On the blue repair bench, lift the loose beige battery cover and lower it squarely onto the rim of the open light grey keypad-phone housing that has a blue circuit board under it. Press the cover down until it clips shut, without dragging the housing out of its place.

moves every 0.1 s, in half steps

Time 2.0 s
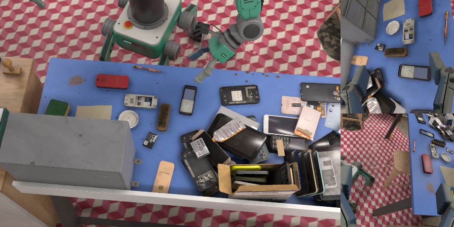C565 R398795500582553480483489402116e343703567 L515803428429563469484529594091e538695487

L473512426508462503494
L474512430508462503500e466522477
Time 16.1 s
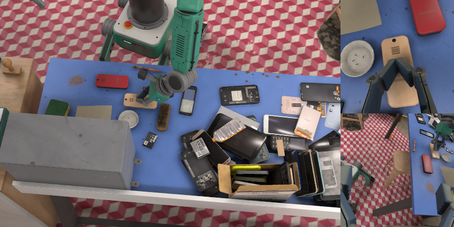C565 R398795500582553479483489402116e342703568 L470840423436576506509500600000e515728467

L502514502
L502516502
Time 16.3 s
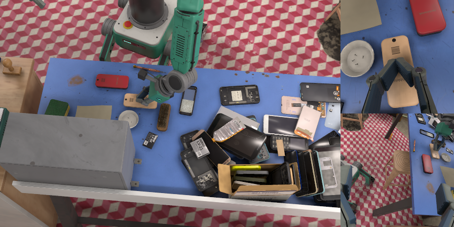C565 R398795500582553479483489402116e342703568 L470840423435576506509500600000e515728467

L502518502
hold
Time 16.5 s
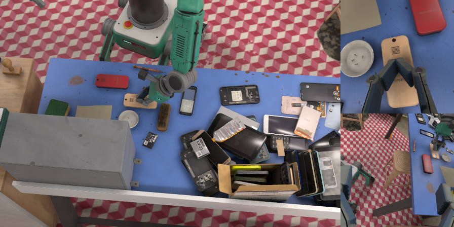C565 R398795500582553479483489402116e343703568 L470840423435576505509500600000e515729467

hold
L502502502
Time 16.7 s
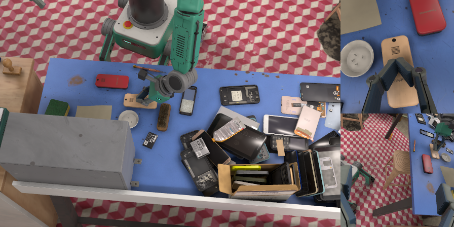C565 R398795500582553479483489402116e343703568 L470840423435576505509500600000e515729467

L502484502500498498519e489486507
L502454502e490464517
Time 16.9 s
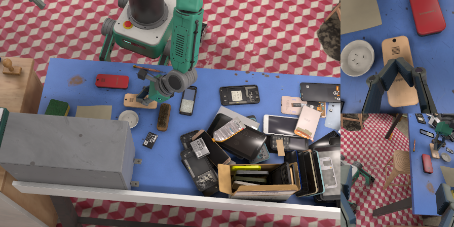C565 R398795500582553480483489402116e343703568 L470838423436577505508500600000e514728468

L504424502500500500540e494448525
L518412502500502500540e502446526
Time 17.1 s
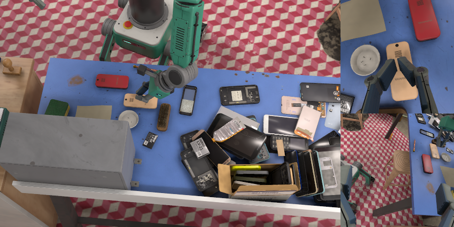C565 R398795500582553480483489402116e343703568 L471830423436577505508500600016e514722470

L530420501500502500540
L528438499500500500540
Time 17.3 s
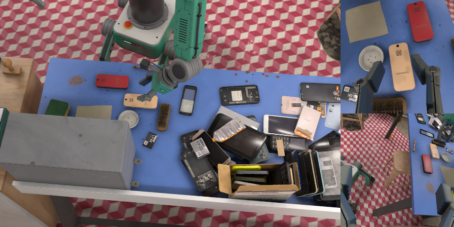C565 R398795500582553480483489402116e342703568 L474822422436577505508500600050e515716473

L522458500500500500540
L512478501500500500528
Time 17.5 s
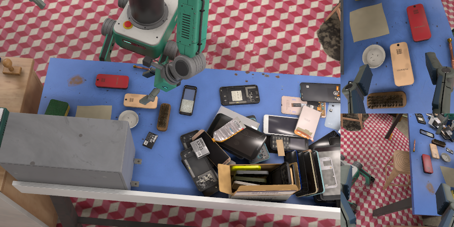C565 R398795500582553480483489402116e342703568 L476819422436577505508500600086e517713475

hold
hold
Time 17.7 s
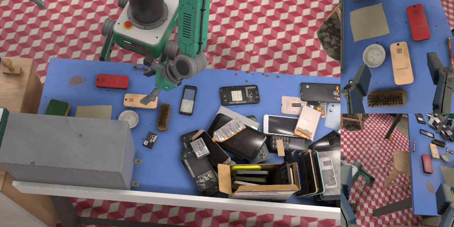C565 R398795500582553480483489402116e342703568 L476819422436577505508500600086e517712475

hold
hold
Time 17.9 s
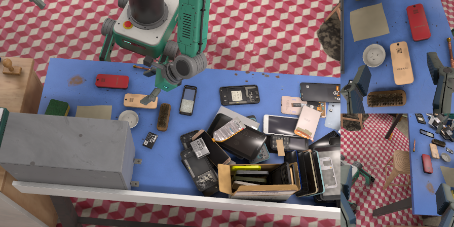C565 R398795500582553480483489402116e342703568 L476819422436577505508500600087e517712475

hold
hold
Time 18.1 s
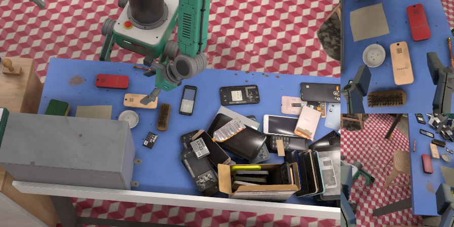C565 R398795500582553480483489402116e342703568 L476819422436577505508500600087e517712475

hold
hold
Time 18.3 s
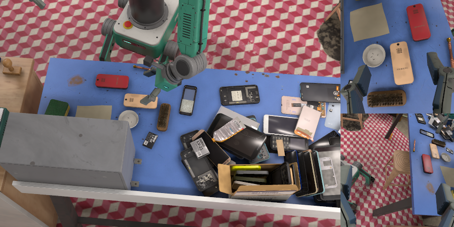C565 R398795500582553480483489402116e342703568 L476819422436577505508500600087e517712475

L500496502
done
